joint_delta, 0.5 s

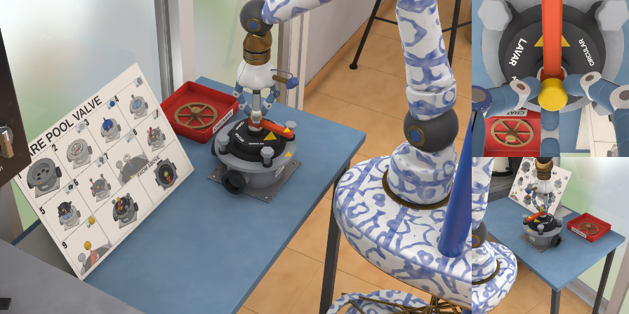R joints 19 13 30 112 -8 57 -44, 447 52 176, 0 -1 -100, 52 85 -1, 22, tips 0 -18 146, 19 11 146, -15 8 145. Torso joints 491. Base. Camera -188 1262 1195, 38 -66 -64, -87 -49 0

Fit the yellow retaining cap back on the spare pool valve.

R500501500500499500501515t500492501i505503501m493505501 B500500500
